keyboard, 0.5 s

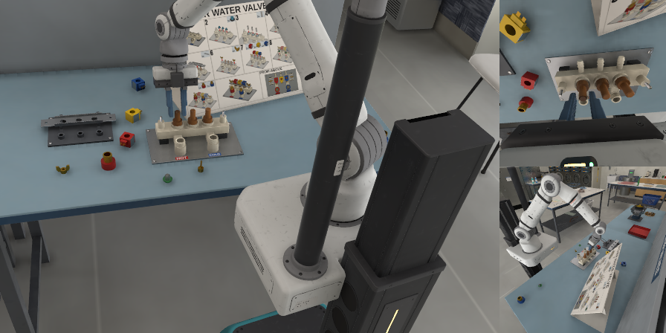R -126 799 1137, 8 95 -30, 97 0 26, 24. Base. Camera 893, 6 65 76, 100 -9 0

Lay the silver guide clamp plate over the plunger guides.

> a28 r25 w3 i1 q6
